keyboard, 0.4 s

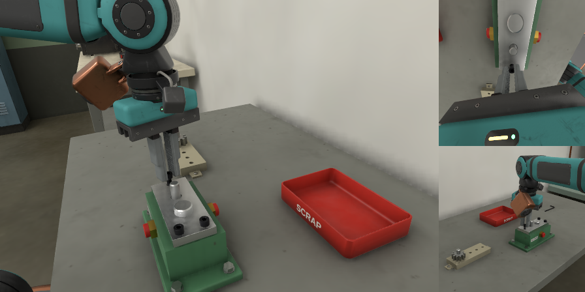R -97 223 409, 0 100 0, -77 0 -64, 12. Camera 323, -3 42 91, 100 7 0

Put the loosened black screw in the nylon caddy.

> a1 r40 w27 e2 x12
